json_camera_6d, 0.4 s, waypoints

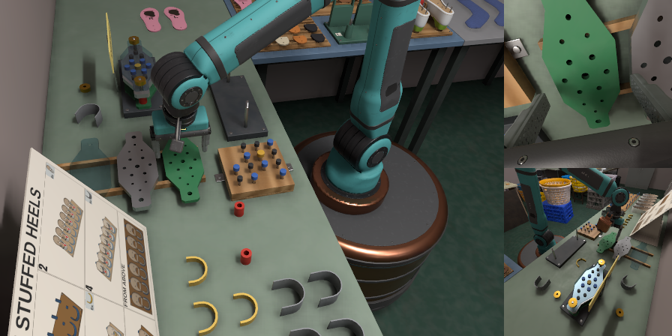R -163 -44 976, -12 53 84, -96 14 -23, 97. Camera 1512, 7 -69 -72
{"arm": {"position": [-0.163, -0.044, 0.976], "rotation": [0.241, 0.838, -0.489, -0.963, 0.142, -0.231], "gripper": 0.097}}

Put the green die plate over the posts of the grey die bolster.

{"arm": {"position": [-0.165, -0.019, 1.002], "rotation": [0.241, 0.838, -0.490, -0.963, 0.142, -0.231], "gripper": 0.097}}
